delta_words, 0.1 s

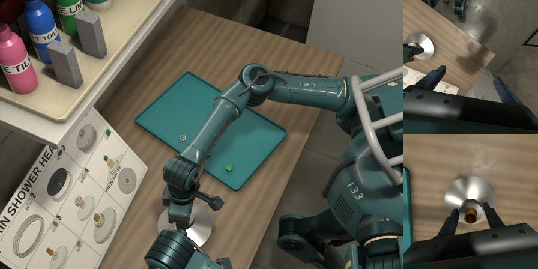R -57 1160 579, 0 100 0, -16 0 -99, 56. L -58 960 313, 0 100 0, -10 0 -100, 110. Base. Camera 1221, -1 81 58, 100 1 0

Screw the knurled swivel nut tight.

R right 0 ccw 18 L right 0 B500500500
